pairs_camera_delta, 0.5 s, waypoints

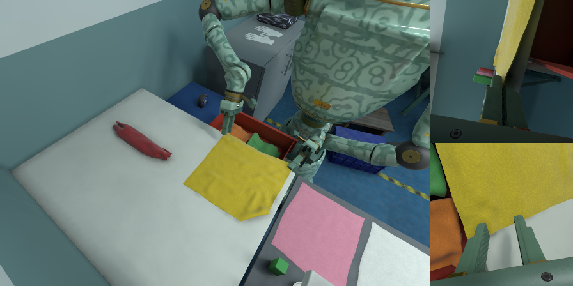R 47 -50 766, -16 90 40, -49 28 -83, 32. L 286 91 731, -75 51 -43, -4 61 79, 2. Base. Camera 1405, 4 -61 -79

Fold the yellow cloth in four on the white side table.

R: position x=+15 y=-15 z=+29 rotation rx=-14.3 ry=-7.8 rz=+4.2 | L: position x=+0 y=+0 z=+0 rotation rx=+0.1 ry=+0.0 rz=+0.0 grip=+1 | base forward=+0 left=+0 turn_left=+0.0
